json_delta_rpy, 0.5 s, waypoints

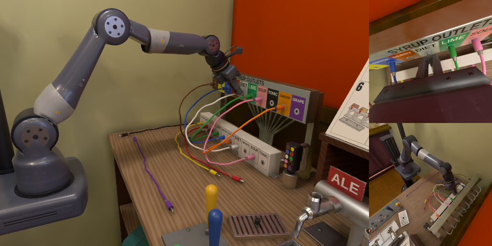R 771 35 1122, 63 -1 -77, -1 -100 0, 14. Base. Camera 163 -813 1335, 38 86 -32, 91 -41 0

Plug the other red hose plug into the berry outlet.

{"arm": {"position": {"x": -6.6, "y": -0.2, "z": 8.9}, "rotation": {"roll": 0.1, "pitch": -0.7, "yaw": 0.3}, "grip": 0.58}, "base": {"forward": -0.7, "left": -0.1, "turn_left": 0.0}}
